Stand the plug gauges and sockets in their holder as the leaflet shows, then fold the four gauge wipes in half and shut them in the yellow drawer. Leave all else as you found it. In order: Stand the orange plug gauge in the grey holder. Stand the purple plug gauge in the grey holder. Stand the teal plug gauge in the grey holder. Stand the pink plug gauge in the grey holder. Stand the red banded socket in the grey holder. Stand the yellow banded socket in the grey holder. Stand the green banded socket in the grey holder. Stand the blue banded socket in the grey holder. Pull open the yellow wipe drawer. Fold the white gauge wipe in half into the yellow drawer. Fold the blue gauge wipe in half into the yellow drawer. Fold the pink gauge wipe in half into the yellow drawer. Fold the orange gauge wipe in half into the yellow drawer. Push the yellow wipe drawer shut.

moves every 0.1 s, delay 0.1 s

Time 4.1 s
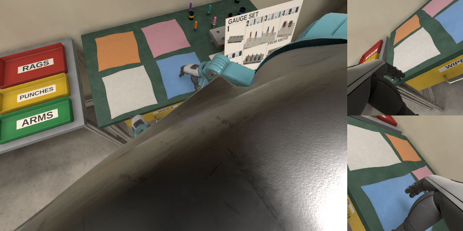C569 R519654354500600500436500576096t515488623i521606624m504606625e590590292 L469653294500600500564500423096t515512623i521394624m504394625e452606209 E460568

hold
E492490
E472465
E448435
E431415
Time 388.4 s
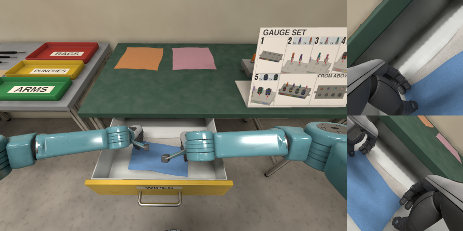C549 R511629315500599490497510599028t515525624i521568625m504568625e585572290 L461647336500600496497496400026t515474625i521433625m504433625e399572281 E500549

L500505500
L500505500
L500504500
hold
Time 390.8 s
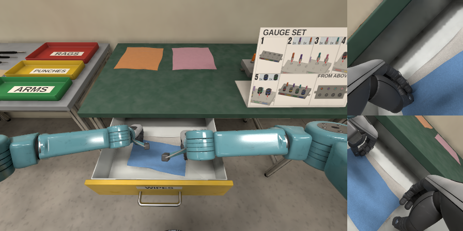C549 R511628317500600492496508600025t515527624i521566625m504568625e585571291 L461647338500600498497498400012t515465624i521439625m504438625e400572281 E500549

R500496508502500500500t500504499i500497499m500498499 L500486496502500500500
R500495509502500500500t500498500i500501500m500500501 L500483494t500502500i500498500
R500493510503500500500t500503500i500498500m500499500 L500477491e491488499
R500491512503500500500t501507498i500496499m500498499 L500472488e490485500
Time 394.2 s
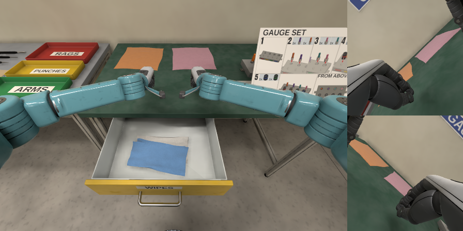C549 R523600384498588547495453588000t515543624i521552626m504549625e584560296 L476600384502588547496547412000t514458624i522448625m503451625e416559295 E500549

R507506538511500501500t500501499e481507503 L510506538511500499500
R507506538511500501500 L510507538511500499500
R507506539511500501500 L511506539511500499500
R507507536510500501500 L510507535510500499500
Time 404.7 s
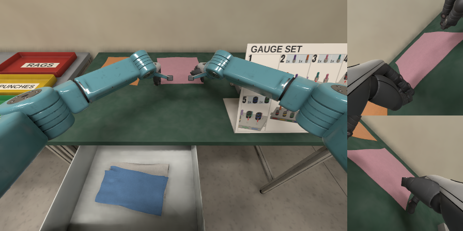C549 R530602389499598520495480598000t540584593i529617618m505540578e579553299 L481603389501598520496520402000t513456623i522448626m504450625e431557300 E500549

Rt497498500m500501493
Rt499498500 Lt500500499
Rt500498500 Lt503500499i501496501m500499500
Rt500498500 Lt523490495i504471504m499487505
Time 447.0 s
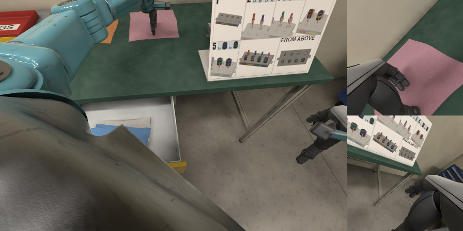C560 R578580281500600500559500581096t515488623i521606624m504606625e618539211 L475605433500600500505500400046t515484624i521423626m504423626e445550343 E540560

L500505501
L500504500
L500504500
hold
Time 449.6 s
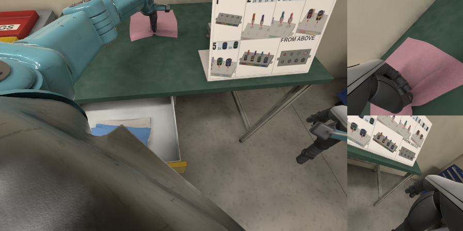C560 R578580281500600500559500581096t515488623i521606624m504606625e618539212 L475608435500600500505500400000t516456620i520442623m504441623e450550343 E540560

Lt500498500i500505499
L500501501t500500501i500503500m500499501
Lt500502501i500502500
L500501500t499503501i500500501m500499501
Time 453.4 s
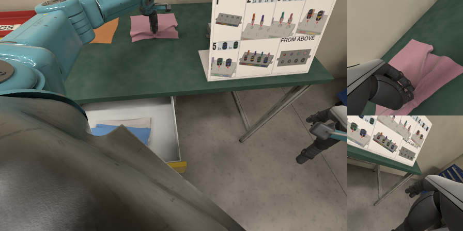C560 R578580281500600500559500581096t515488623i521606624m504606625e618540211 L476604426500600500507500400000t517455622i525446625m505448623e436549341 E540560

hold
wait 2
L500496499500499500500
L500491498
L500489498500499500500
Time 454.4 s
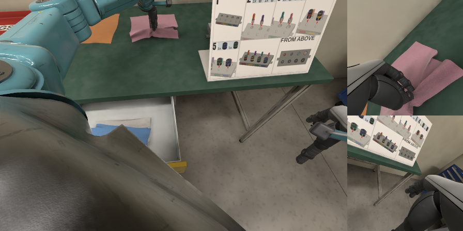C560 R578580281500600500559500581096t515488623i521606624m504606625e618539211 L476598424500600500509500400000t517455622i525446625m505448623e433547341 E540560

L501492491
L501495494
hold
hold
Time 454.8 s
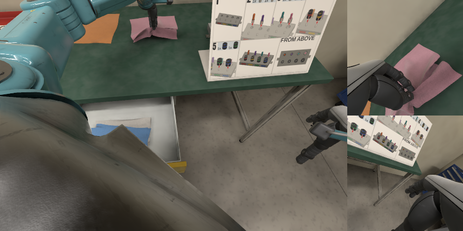C560 R578580281500600500559500581096t515488623i521606624m504606625e618539211 L476595421500600501511501401000t517455622i525446625m505448623e431546341 E540560

hold
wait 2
L500512497
L501523492
L501525486
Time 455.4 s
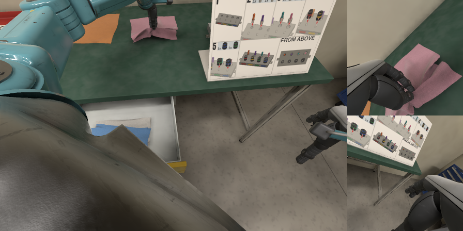C560 R578580281500600500559500581096t515488623i521606624m504606625e618539212 L477599420500600500511500401000t517455622i525446625m505448623e430548340 E540560

L502518482
L502510479
L502504479
L502501479
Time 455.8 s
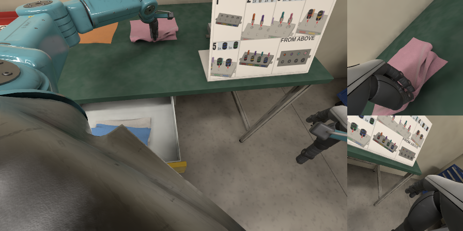C560 R578580281500600500559500581096t515488623i521606624m504606625e618539211 L477605413500600501510501401000t517455622i525446625m505448623e425549338 E540560

L502501480
L501500488
hold
L500500500
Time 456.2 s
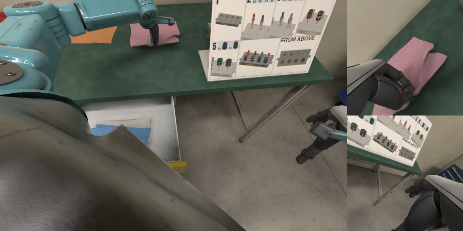C560 R578580281500600500559500581096t515488623i521606624m504606625e618539211 L478605406500600500511500401000t517455622i525446625m505448623e422549337 E540560

hold
hold
R511502495t500506501i500495501m500494500 L502500486
R522504491500501500500t500512501i500489501m500489500 L503500473
R528505488t500513501i500488501m500488500 L503499466
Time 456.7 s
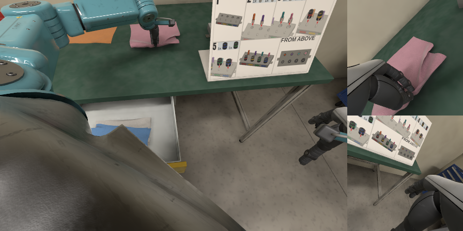C560 R583581279500600500559500581093t515492624i521600625m504600625e620540206 L479605401500600500511500401000t517455622i525446625m505448623e420548336 E540560

R528504488500501500500t500511501i500488500m500488500 L503500467
R528505489500501500500i500489500m500488500 L503501468
R527505489500501500500i500489500m500488500 L503500467
R527504489500501500500t500502498i500496500m500495500 L503500466
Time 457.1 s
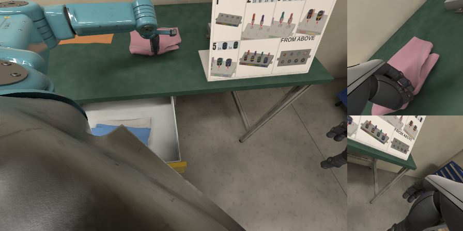C560 R594583274500600500560500580066t515504625i521585626m504585625e621541193 L480605387500600501511501401000t517455622i525446625m505448623e415547333 E540560

R527504489500501500500t500507499i500495500m500495500 L503500467e495495498
R528505489t500509500 L503501467
R528505489500501500500t500501500 L503500468
R528504489t500510499i500491499m500494499 L503500467
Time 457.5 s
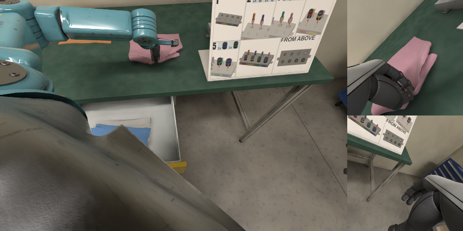C560 R606585270500600500561500579054t515511625i521580626m504580625e620540182 L481605373500600501511501401000t517455622i525446625m505448623e412545332 E540560

R527505489500501499500t500503500i500499500m500499500 L503500467
R527505489500501499500t500506500i500497500m500498500e496496481 L503500467
R527505489500501500500t500499500i500504500m500502500e496495482 L503500467
R528504489500502500500 L503500467
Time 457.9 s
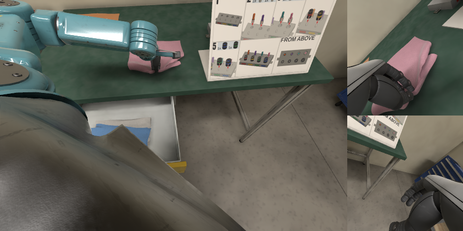C560 R617587265500600500562500578046t515516625i521577625m504578625e619539174 L482605360500600501511501401000t517455622i525446625m505448623e412546332 E540560

R528505489 L503501467
R527505489 L504501468
R525504489500501500500 L503500470
R516502493 L502500480
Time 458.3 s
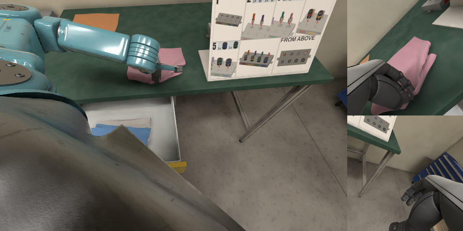C560 R629589261500600500564500577050t515514624i521579625m504579625e617539168 L484605346500600501511501401000t517455622i525446625m505448623e414549333 E540560

hold
R501500500
hold
hold
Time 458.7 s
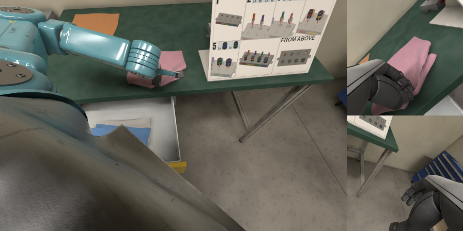C560 R630589260500600500564500577050t515514624i521579625m504579625e617539168 L484605344500600500511500401000t517455622i525446625m505448623e415550333 E540560

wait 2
L501500500
L502500500 B500500502
L503500500 B500500503
L504500500500501500500 B500500504
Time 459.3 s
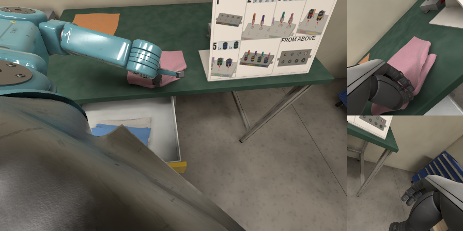C560 R630589260500600500564500577050t515514624i521579625m504579625e617539168 L485605344500600500511500401000t517455622i525446625m505448623e416550333 E540560

L505500500 B500500505
L506500501500502500500 B499500507
L507500501 B499500508
L508500500500502500500 B499500508
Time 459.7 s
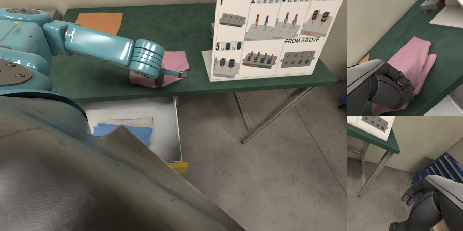C560 R630589260500600500564500577050t515514624i521579625m504579625e617539168 L487605344500600500508500400000t517455622i525446625m505448623e418551334 E540560

L510500500500502500500 B500500509
L511500500500502500500 B500500511
L512500500500502500500 B499500512
L512500500500503500500 B499500513
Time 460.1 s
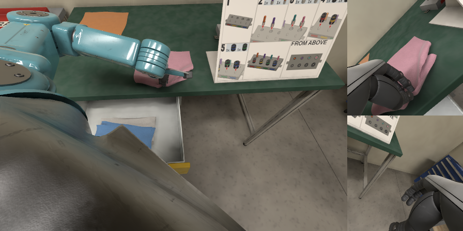C560 R630589260500600500564500577050t515514624i521579625m504579625e617539167 L492605344500600500505500400000t517455622i525446625m505448623e421553335 E540560

L513500500500503500500 B499500514
L514500501500503500500 B499499515
L516500500500503500500 B499499516
L516500499501504500500e514502505 B499500517
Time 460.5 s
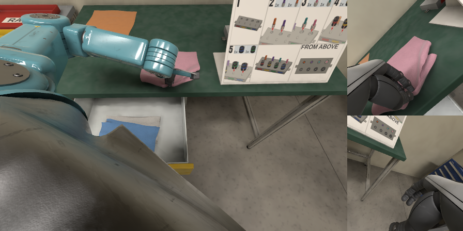C560 R630589260500600500564500577050t515514624i521579625m504579625e617539168 L497605345500600500501500400000t517455622i525446625m505448623e427555337 E540560

L517501499500504500500 B499500517
L518500499500504499500 B499500518
R500500500 L519500498500504499500 B499500519
L519500498500504500500 B499500520
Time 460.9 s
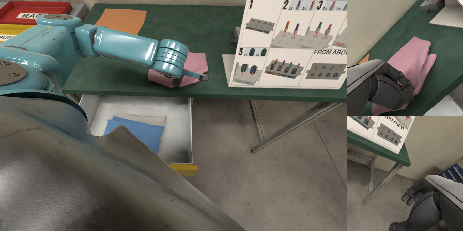C560 R630589260500600500564500577050t515514624i521579625m504579625e617539168 L505605344500600500495500400000t517455622i525446625m505448623e433556339 E540560

L520500498500504500500 B499500521
L521500498500505500500 B499500521
L521500497500505500500 B499499522
L521500496500505500500 B499499522
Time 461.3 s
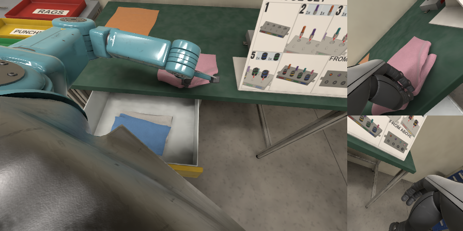C560 R630589260500600500564500577050t515514624i521579625m504579625e617539168 L514605343500600500488500401000t517455622i525446625m505448623e441558340 E540560

L522500496500505500500 B498500523
L522500496500505499500 B498500523
L522500495500505499500 B499500524
L523500495500505500500e521500501 B499500524
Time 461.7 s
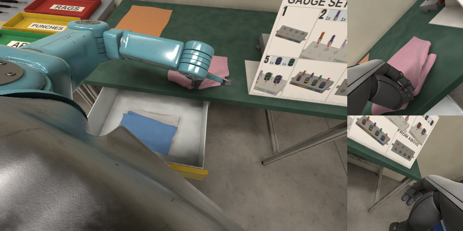C560 R630589260500600500564500577050t515514624i521579625m504579625e617539168 L523605341500600500481500402000t517455622i525446625m505448623e449560340 E540560

L523500494500505500500e521499501 B499500524
L522500494500505500500 B498500525
L523500493500505500500 B498499525
L523500493500505500500 B499499525
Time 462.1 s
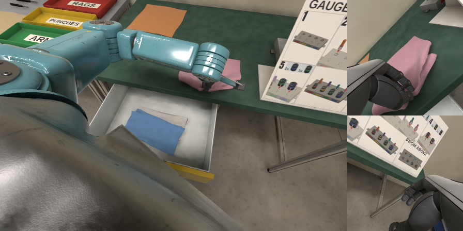C560 R630589260500600500564500577050t515514624i521579625m504579625e617539168 L532605339500600500474500403000t517455622i525446625m505448623e457560340 E540560

L523500492500505499500 B499500525
L523500492500505499500 B499500525
L522500492500505500500 B498500525
L523500491500505500500 B498500524
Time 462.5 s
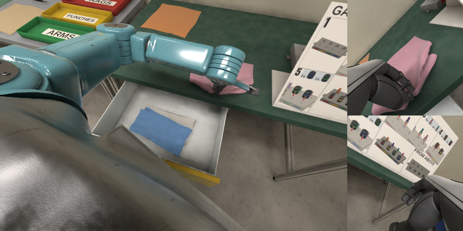C560 R630589260500600500564500577050t515514624i521579625m504579625e617539168 L542605335500600500467500406000t517455622i525446625m505448623e466561339 E540560

L522500490500505500500 B498500524
L521500491500505500500e518497496 B499499524
L521500490501505499500 B499499524
L521500490500505499500 B499500524
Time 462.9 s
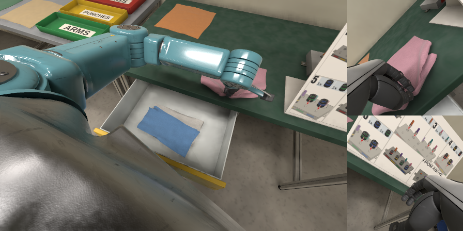C560 R630589260500600500564500577050t515514624i521579625m504579625e617539168 L551605332500600500460500408000t517455622i525446625m505448623e473561337 E540560

L520500489500505500500 B499500524
L519499490500505500500 B499500523
L519500489500505500500 B498500522
L518500490500505500500 B498500522
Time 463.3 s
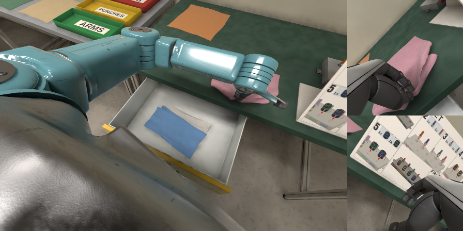C560 R630589260500600500564500577050t515514624i521579625m504579625e617539168 L559605327500600500454500411000t517455622i525446625m505448623e480561334 E540560

L517500490500505499500 B499500521
L517500490500504499500 B499500520
L517501490500504500500 B499499520
L516500489500504500500e515496494 B499499520
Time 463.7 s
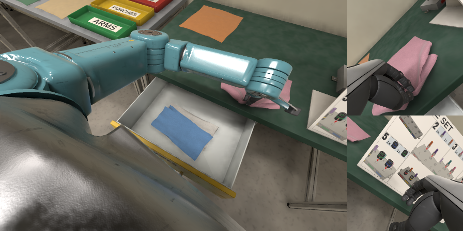C560 R630589260500600500564500577050t515514624i521579625m504579625e617539168 L567605323500600500448500414000t517455622i525446625m505448623e486561331 E540560

L515500489500504500500 B499500518
L514500491500504500500 B499500517
L512500490500504500500 B499500517
L512499490500503500500 B499500516
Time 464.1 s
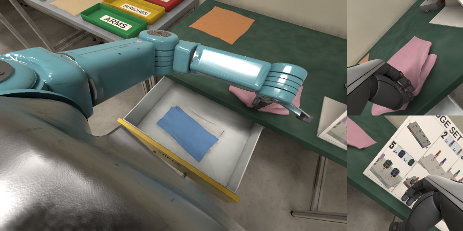C560 R630589260500600500564500577050t515514624i521579625m504579625e617539168 L573605319500600500443500418000t517455622i525446625m505448623e491560329 E540560

L512500491500503500500 B499500515
L511500492500503499500 B499500514
L509500493500502499500 B499500513
L508500493500502500500 B499500512
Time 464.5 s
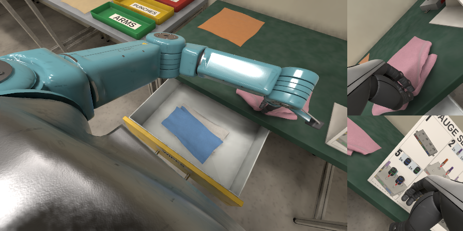C560 R630589260500600500564500577050t515514624i521579625m504579625e617539168 L577605315500600500440500420000t517455622i525446625m505448623e495560326 E540560

L508500493500502500500 B500500511
L508500494500502500500 B500500509
L507500495500502500500 B499500508
L505500495500502500500 B499500507
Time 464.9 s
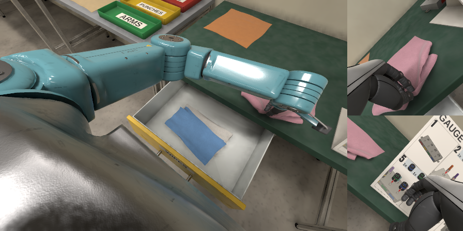C560 R630589260500600500564500577050t515514624i521579625m504579625e617539167 L580605313500600500438500422000t517455622i525446625m505448623e498560324 E540560

L504500496 B500499507
L504500497500501500500 B500499506
L504500497 B500500504
B500500502
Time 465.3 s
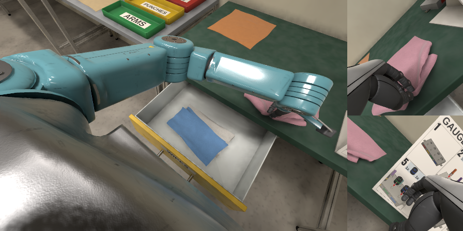C560 R630589260500600500564500577050t515514624i521579625m504579625e617539168 L582605311500600500436500423000t517455622i525446625m505448623e499560323 E540560

B500500501
L501500500
hold
L500500500
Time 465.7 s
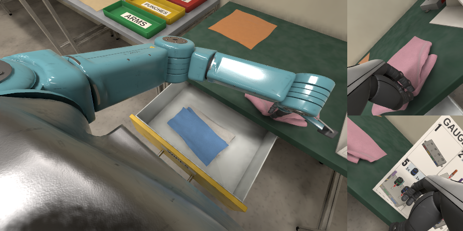C560 R630589260500600500564500577050t515514624i521579625m504579625e617539168 L582605311500600500437500423000t517455622i525446625m505448623e500560323 E540560

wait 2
L500500500 E496499
E477494
E446485
E413475
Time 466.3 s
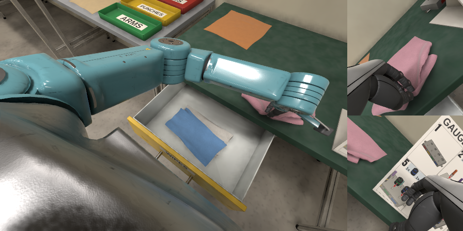C559 R627589270500600500557500582050t515514624i521579625m504579625e622539177 L575605317500600500443500418000t517455622i525446625m505448623e492560322 E535559

E390468
E384467
E397471
E426479
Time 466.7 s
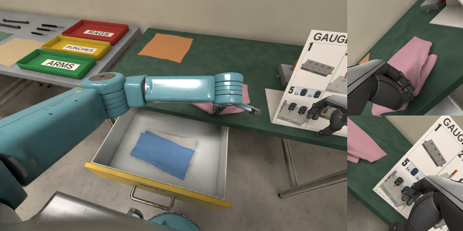C551 R596592322500600500514500599050t515514624i521579625m504579625e633542236 L528608340500600500487500401000t517455622i525446625m505448623e452563306 E508551

hold
hold
hold
hold
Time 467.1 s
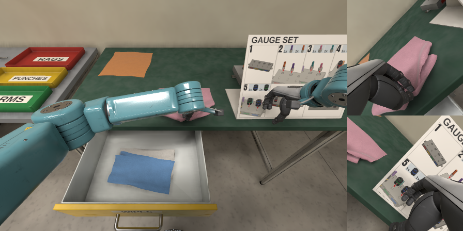C549 R582593334500600500499500600050t515514624i521579625m504579625e631543255 L512609342500600500501500400000t517455622i525446625m505448623e441564298 E500549

hold
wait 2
L500500489
L500500478
L499500472
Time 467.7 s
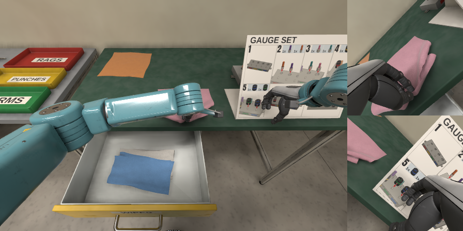C549 R582593334500600500499500600050t515514624i521579625m504579625e631543255 L512609338500600500501500400000t517455622i525446625m505448623e440565297 E500549

L499500473
L500501476
L501501480
L500502482
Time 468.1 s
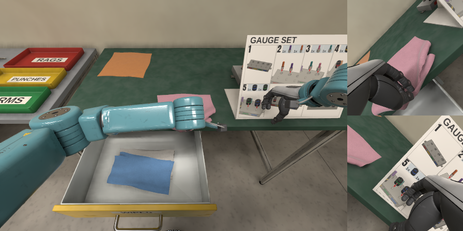C549 R582593334500600500499500600050t515514624i521579625m504579625e631543255 L512609328500600501501501400000t517455622i525446625m505448623e439568296 E500549

L500502482e500501499
L500502482
L500501483
L500501489
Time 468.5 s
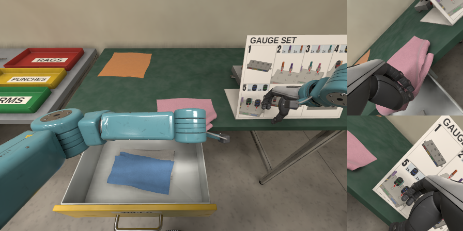C549 R582593334500600500499500600050t515514624i521579625m504579625e631543255 L512610320500600500501500400000t517455622i525446625m505448623e439569296 E500549

hold
hold
hold
hold
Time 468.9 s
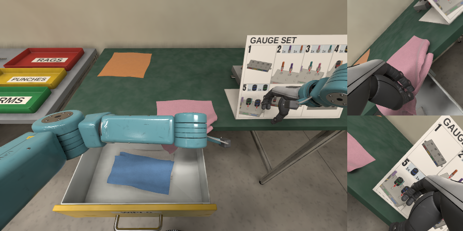C549 R582593334500600500499500600050t515514624i521579625m504579625e631543255 L512610319500600500501500400000t517455622i525446625m505448623e439569296 E500549

hold
hold
hold
hold
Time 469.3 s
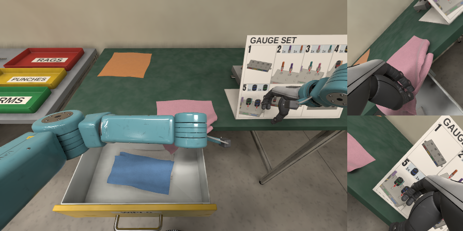C549 R582593334500600500499500600050t515514624i521579625m504579625e631543255 L512610319500600500501500400000t517455622i525446625m505448623e439569296 E500549

hold
hold
hold
hold
